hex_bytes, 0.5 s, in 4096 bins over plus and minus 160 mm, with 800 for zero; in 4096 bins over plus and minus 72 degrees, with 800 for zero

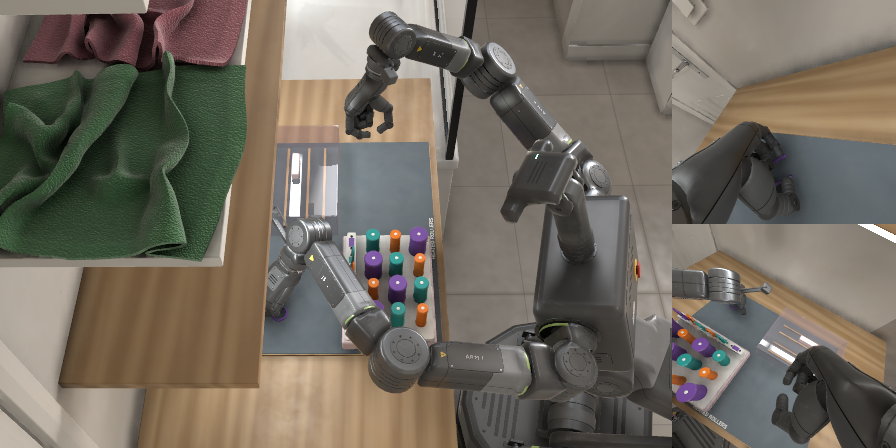R 44 1246 1044, 34 90 -26, -94 33 -8, 5, tips 17 32 106, 18 61 108, 6 43 74, -10 40 66, -22 39 59. L -189 1472 774, -4 100 5, 76 -1 65, 18, tips 17 -23 106, 17 -68 108, 6 -43 70, -10 -40 62, -21 -39 56. Base. Camera 2328, -3 83 55, 100 3 0

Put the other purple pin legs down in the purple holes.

8077FF805800800800F2B80080080080080080080080080080080080080080080083D96A60F8CE77591AF948037DE7FC8088257F38007FF7D28027F57D87FD7EF7E8800800800
